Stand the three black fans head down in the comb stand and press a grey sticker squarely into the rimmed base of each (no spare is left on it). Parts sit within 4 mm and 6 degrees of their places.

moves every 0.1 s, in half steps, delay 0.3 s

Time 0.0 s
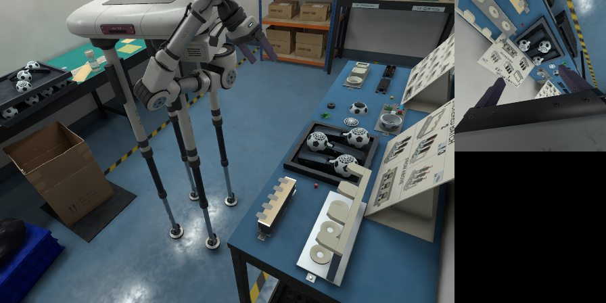C542 R520594454555583491456538581110e428612454

hold
B500499500
B499495500
B498489500
B498483500
B497479500
B496474500
B496470500
B495466500
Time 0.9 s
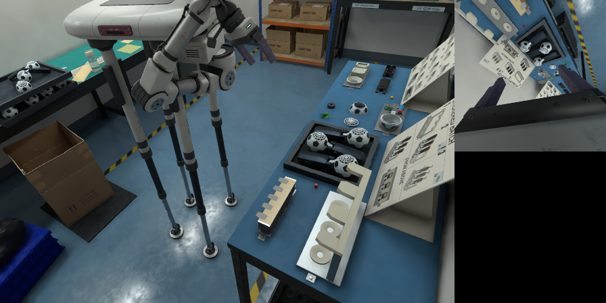C542 R518593451555583491456538581110e426612450

B495463499
B494461499
B494459500
B494457500
B494456500
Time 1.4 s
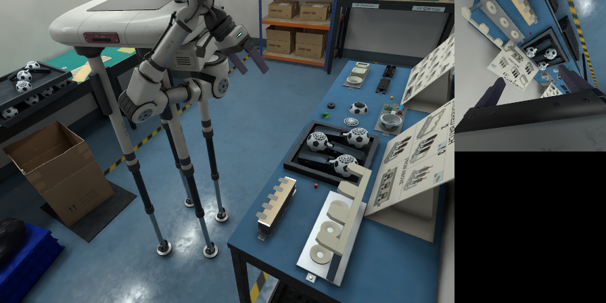C542 R510594434555583491456538581110e416612431

B494457500
B494458500
B494459499
B494461499
B494464500
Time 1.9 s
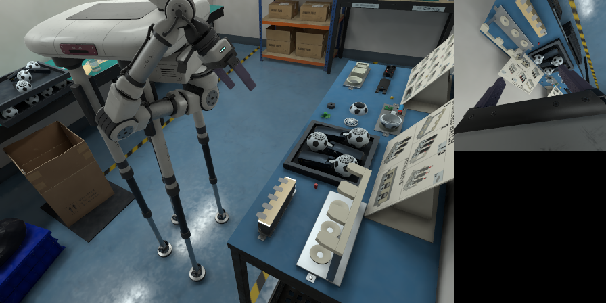C542 R501594415555583491456538581110e408612414

B495467500
B496471500
B497476500
B497481500
B498485500
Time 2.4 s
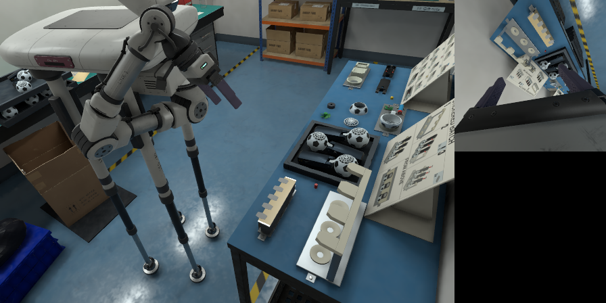C542 R491594396555583491456538581110e399612396

B499490500
hold
hold
hold
hold
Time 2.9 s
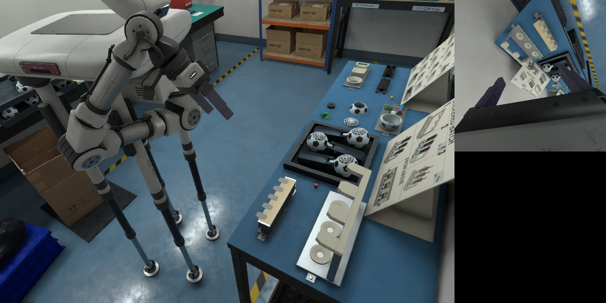C542 R487594387555583491456538582110e395612387

hold
hold
hold
hold
R502502500498498500500
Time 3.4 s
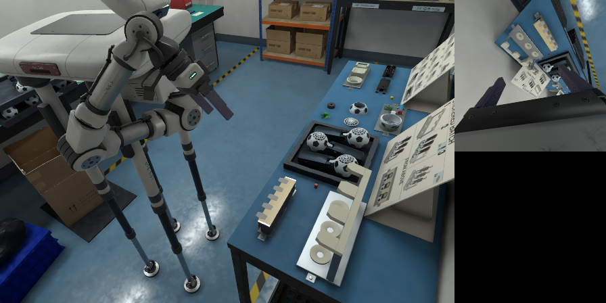C542 R487594388555583491456538581110e395612387

R506504499496494501500
R510506500493488503500
R516508500491484505500e511498492
R520512499489478506500e513494492
R526516500485474506500e520498487
R530518501483468507500e525500482
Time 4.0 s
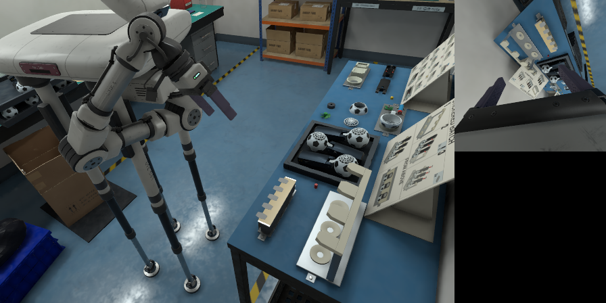C542 R489594387554584491451540577110e396612386

R534520503479464507500e529500480
R538522504476458509500e534500479
R542526504474454510500e538500477
R545528507474450510500e542498478
R549530510472446512500e544498476
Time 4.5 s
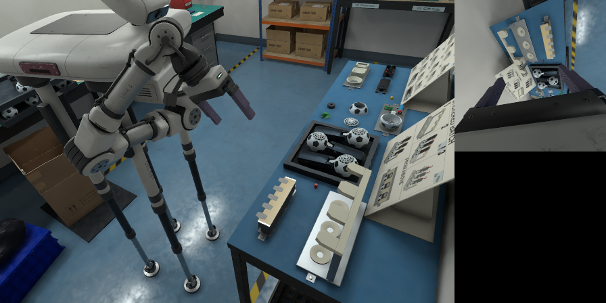C542 R497599388551586492429547553110e402612382

R550532514470440512500e548498477
R552534516468436511500e552500478
R554538520466432513500e556500478
R555540523466430513500e562500479
R557540527464426513500e562498481
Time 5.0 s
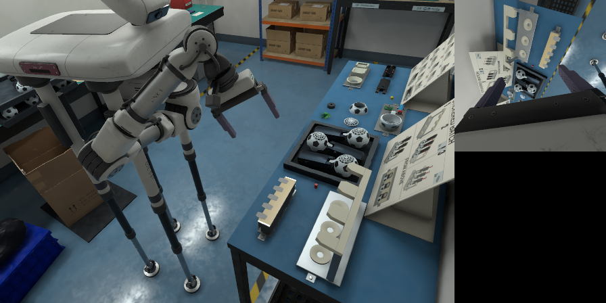C542 R511608391544589493410544492110e416611375

R556540531464422513500e561500483
R555542535463420515500e567498486
R555544539463418515500e571500489
R554544543461414514500e570500491
R552544544461412514500e570498494
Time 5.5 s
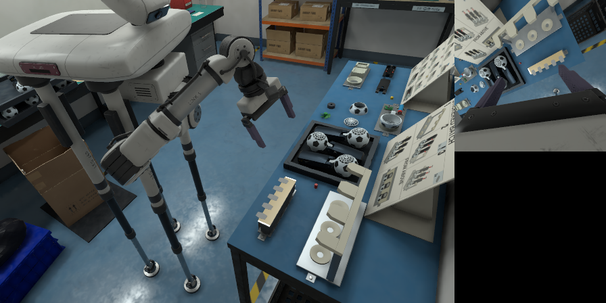C542 R525618397539592491432522430110e429611371

R550544546463412515500e571500497
R545544549463412515500e571500501
R542544553463412515500e568500502
R540542555463412515500e570500507
R536540554465414515500e571500511
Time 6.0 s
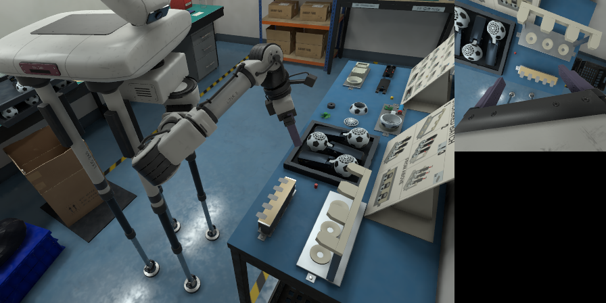C542 R539630409534593487503485401110e448611368

R532540555465416515500e567500512
R528540555465416515500e564498516
R526538555465418515500e562500516
R524536554468422513500e558500517
R520534552470424514500
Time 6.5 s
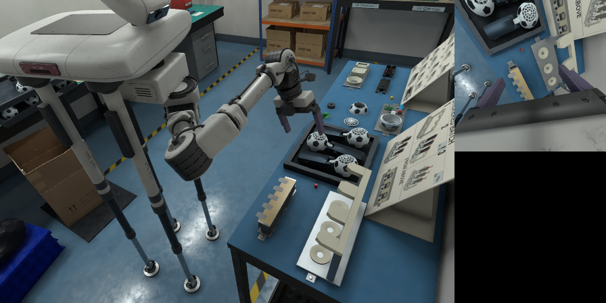C542 R550642425532593482579463451110e471611371

R517532549470428514500
R513530549472432512500
R511528546474436512500
R510526542474440510500
R506522539476446511500
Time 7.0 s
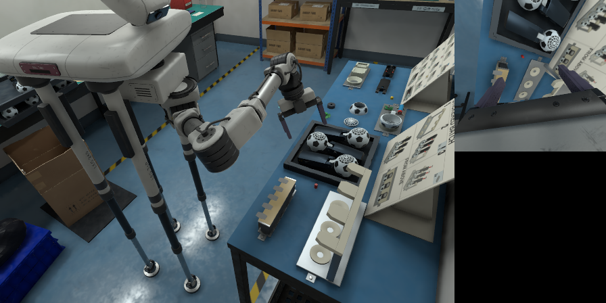C542 R555652438535591478593470523110e485611376

R505520535478452509500
R505518531483456507500
R504516527485462508500
R500514524485468506500
R501512520487474504500
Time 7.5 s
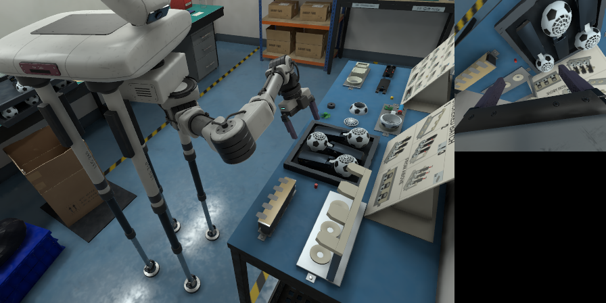C542 R557657448537590476574487566110e494610381

R502508514491480503500
R500506510493486503500
R499504506496492501500
hold
hold
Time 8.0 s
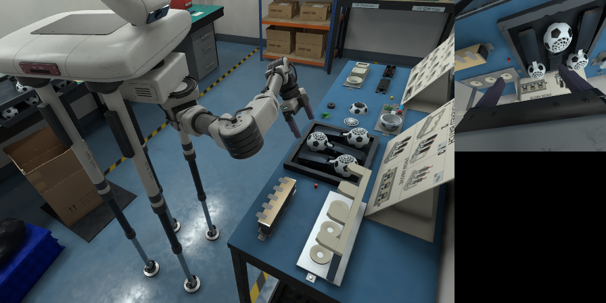C542 R557660453539588475555499584110e499610385

hold
R500500500500500500460
R500500500500500500460
R500500500500500500460
hold
R500500500500500500462
hold
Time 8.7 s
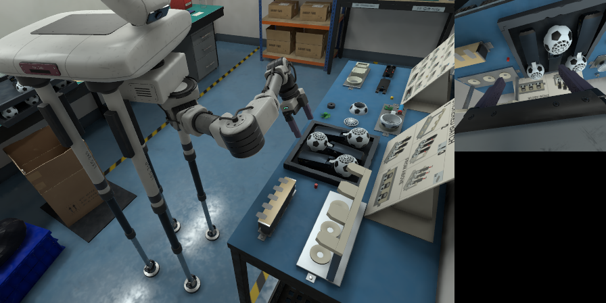C542 R557661454540588475554500584109e499610385

hold
hold
hold
hold
hold
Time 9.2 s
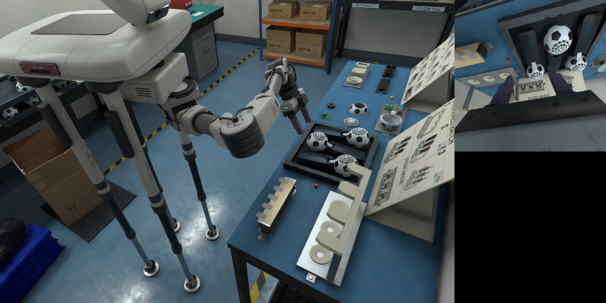C542 R557661454540588475554500584064e499610385

hold
R500514502500500500497
R499534504
R501556506502500500500
R499572506
R497582506
R499586508
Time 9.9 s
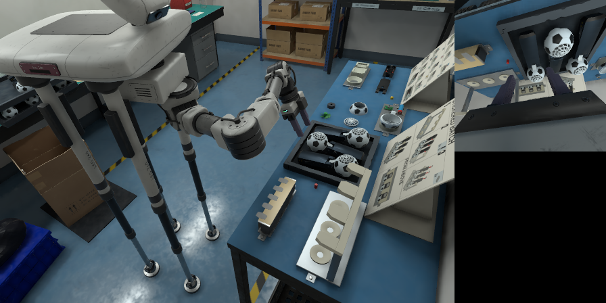C542 R557665454539588475554500584064e500611385

R501584506
R504578503
R511568496
R515556492500502502500
R515542492e506516503
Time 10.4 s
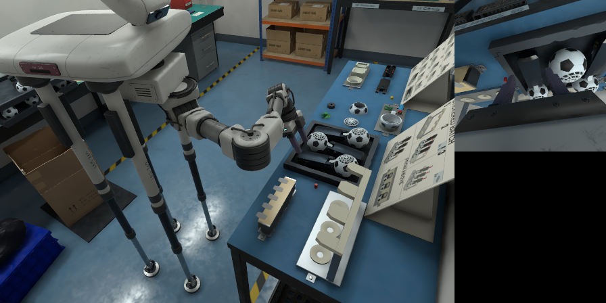C542 R558688456539589475554500584061e505622385

R513530494
R507516495
hold
hold
R500500500500500498474
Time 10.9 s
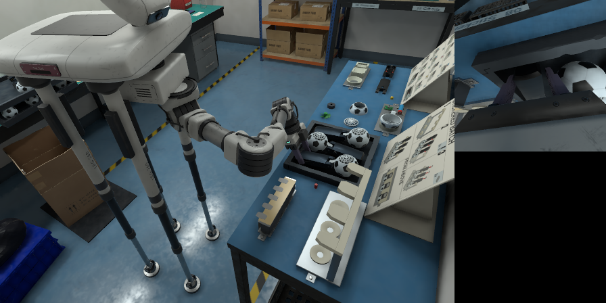C542 R561700454538589474555501584061e507629386

hold
hold
hold
hold
hold
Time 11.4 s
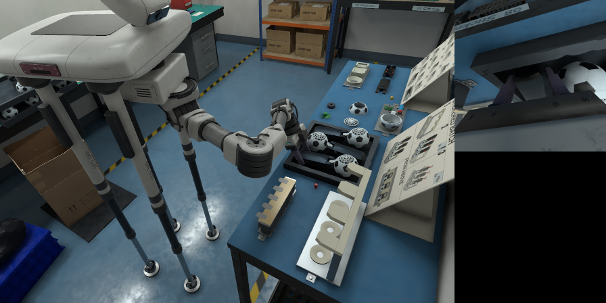C542 R561700453539589475555500584061e506630386

hold
hold
R500484500
R500464500
R500442498500500500500
R498424498
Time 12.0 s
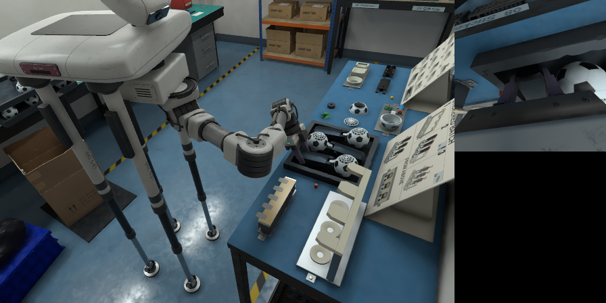C542 R561700454539589475555500584049e506630386

R497404495500506498500
R493390491503512494500e477444492
R493382481506522489500e468444487
R493384469511532483500e458452483
R492392458515544478500e451462478
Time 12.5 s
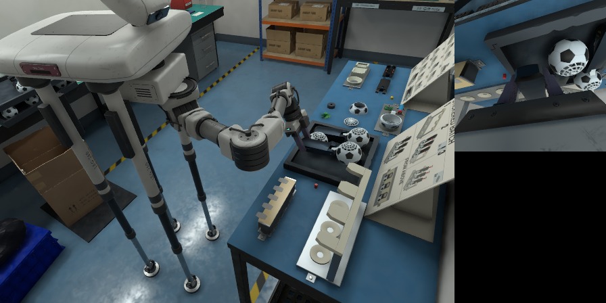C542 R560680453539589475557499582049e504622385

R492402448518552474500
R492416444521556471500
R492432444523556469500
R491444442525556469500
R491450438527556468500e439498474
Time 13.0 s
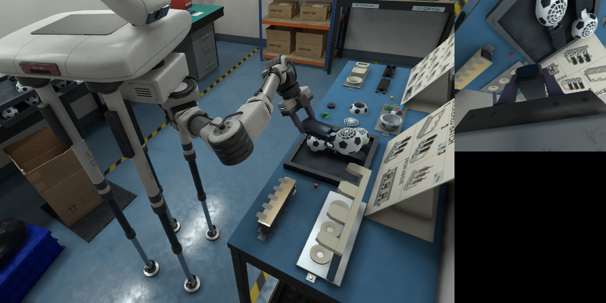C542 R558651443545585471580476555049e492610380

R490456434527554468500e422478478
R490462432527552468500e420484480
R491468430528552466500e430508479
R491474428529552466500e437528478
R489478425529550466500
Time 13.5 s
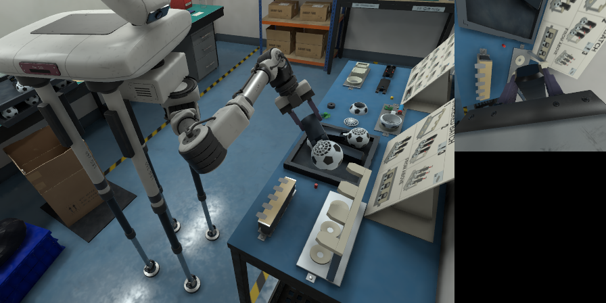C542 R555637426553578467583444500049e476608373

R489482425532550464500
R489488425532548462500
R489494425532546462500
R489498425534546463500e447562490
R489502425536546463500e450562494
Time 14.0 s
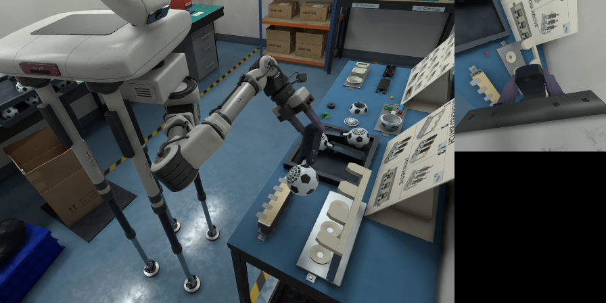C542 R552631405561570461545430444049e455619367

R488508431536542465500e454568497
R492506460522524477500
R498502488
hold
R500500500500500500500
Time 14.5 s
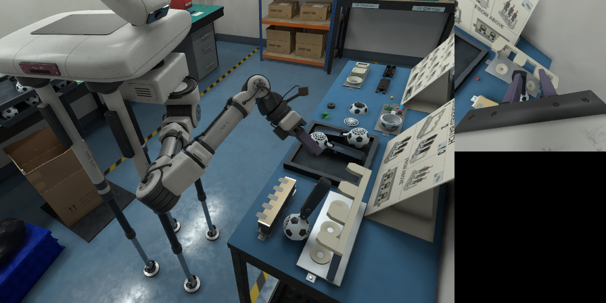C542 R549632388566562458500444417035e444633365

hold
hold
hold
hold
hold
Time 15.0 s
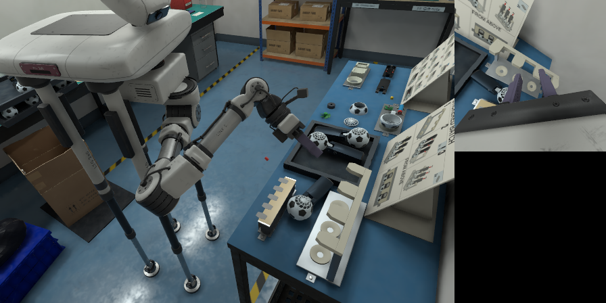C542 R549632387566562458498444417035e443636365

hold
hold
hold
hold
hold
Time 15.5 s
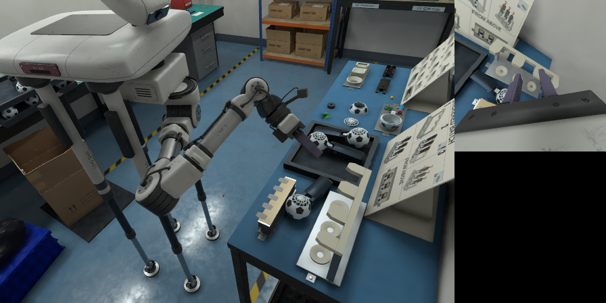C542 R549632387566562458499444417035e443636365

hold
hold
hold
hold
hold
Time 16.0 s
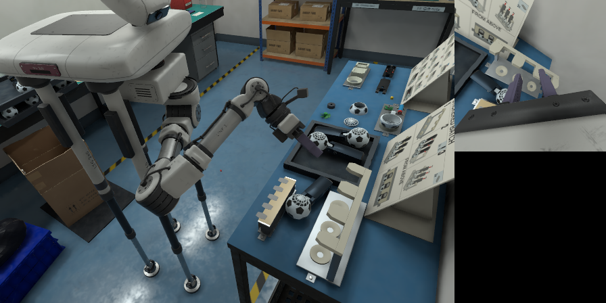C542 R549632387566562458499444417035e443636365

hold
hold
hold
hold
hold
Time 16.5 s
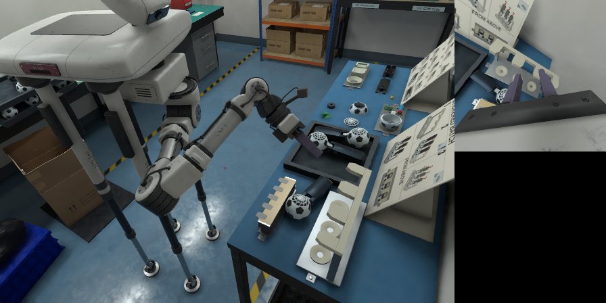C542 R549632387566562458499444417035e443636365

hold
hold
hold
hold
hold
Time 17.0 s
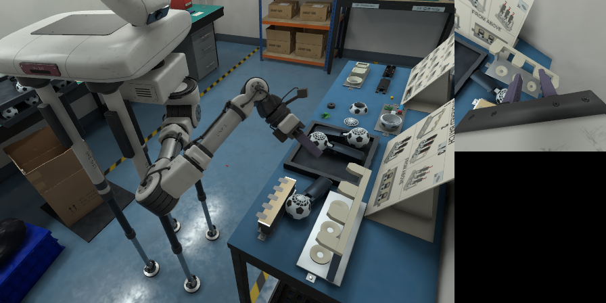C542 R549632387566562458499444417035e443636365

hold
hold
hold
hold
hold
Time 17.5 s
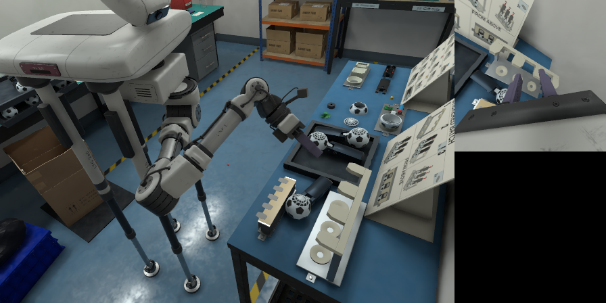C542 R549632387566562458499444417035e443636365

R505512509500500502500
R509528518499498506500
R514546530497496518500
R518562539495492532508
R521576550495488546500e574456503
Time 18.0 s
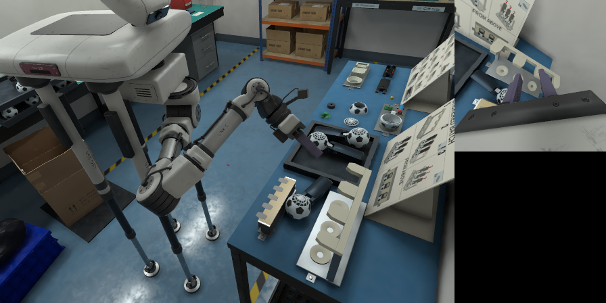C542 R549634388566562458499444417035e444636365

R520584556497484558522e585424513
R519588558499480562500e592424520
R519588558500478563530e599434529
R518588557505476561500e600464532
R516584553509476558500e594478535
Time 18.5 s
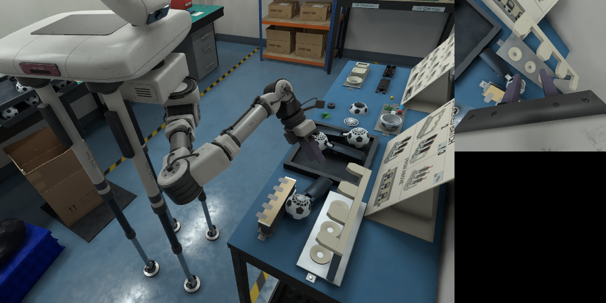C542 R554653400542582461529447420046e459627366

R515576545511480548500e582486535
R513566536509486536500e566504528
R510550526507490521500e544518517
R508536515
R503518507502498502500
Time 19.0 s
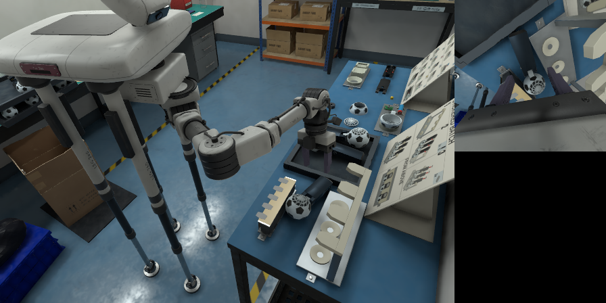C542 R559675414503596471565476428069e484616375

hold
hold
hold
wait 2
R510508503
R519520509
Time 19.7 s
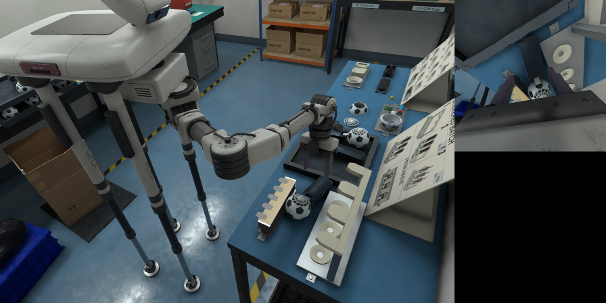C542 R561681417497596474569483430069e491620377

R530534515498502498500
R538542516
R533546511
R523546506500500498500
R512546498e508518503
R505540493
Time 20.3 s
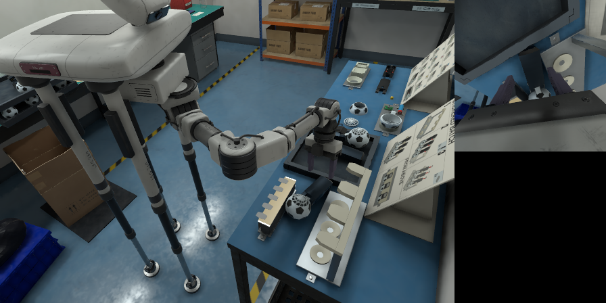C542 R566688419498596473568482429069e497624380

R499532492
R499526494
R499516496
hold
hold
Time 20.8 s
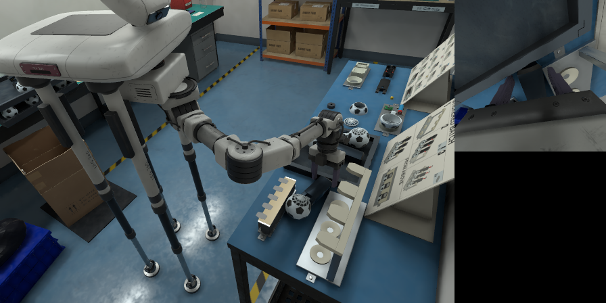C542 R570699419498596473568481429069e499629381

R500500500500500500466
hold
hold
hold
hold
hold
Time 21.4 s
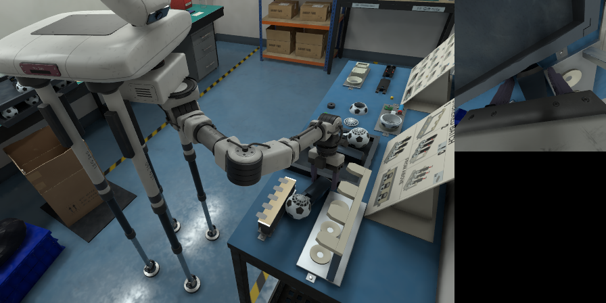C542 R570701418499596473568481429069e499630380

hold
hold
R502486500
R500466500
R498442500500500498500
R493426495497504495500e486460496
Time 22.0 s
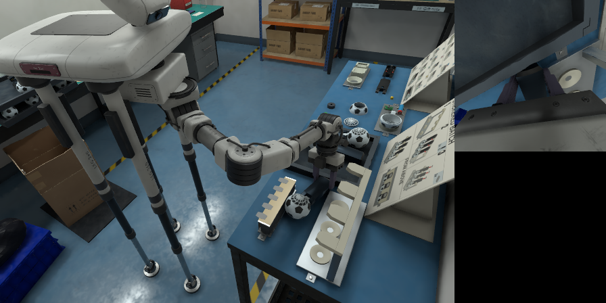C542 R570700418499596473568481429051e499630380

R483410481494512487500e466446487
R475400466490522474500e441438477
R469402451488532460500e418444469
R467410438489536450500e400456466
R466418430492538446500
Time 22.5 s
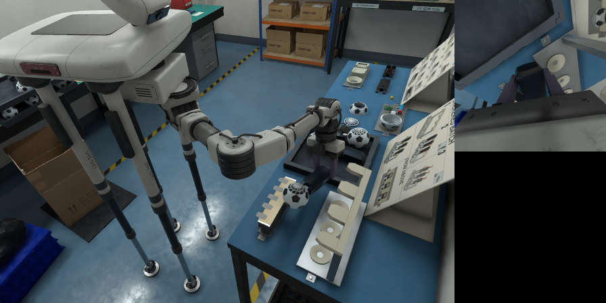C542 R566679414507595469559471424051e491619377

R465420426495538443500
R463424422497536441500
R462430417501532441500e370518480
R464436418505530440500e369536486
R464442418507528438500e372558492
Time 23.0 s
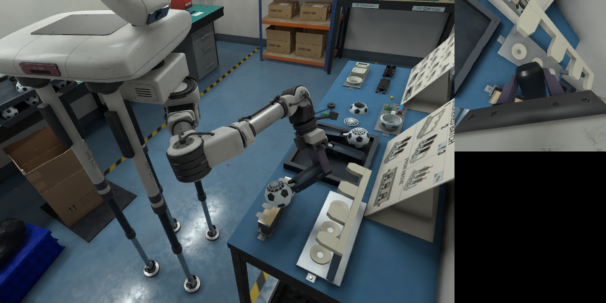C542 R557657396540580455509448415051e460613369

R464450420512524437500e378578504
R465458424514522437500
R468468430516518436500
R472482435518514438500
R475502441519510444500e431638544
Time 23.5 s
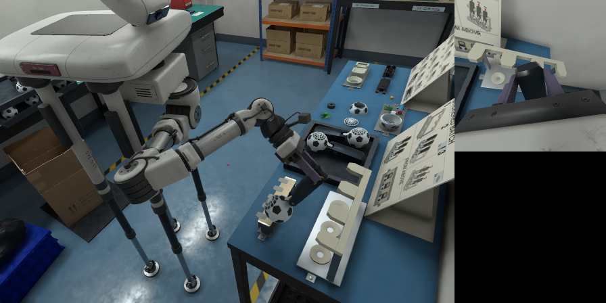C542 R547642374567553448461465415051e427630368

R477520452515506454500e447626553
R484530471510504471500
R494530487504502488500
R498520498
R500508500
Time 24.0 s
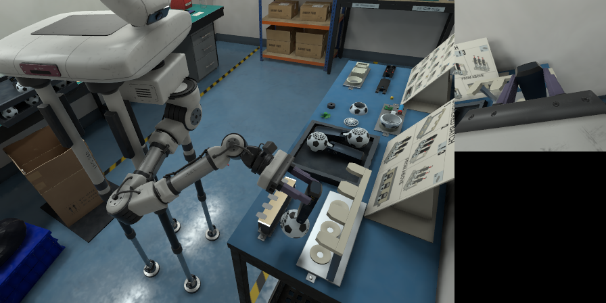C542 R540643361580527447446498416051e411659377

hold
hold
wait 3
R505504493498508498500
R515508484495516495500
R526514474493522495500
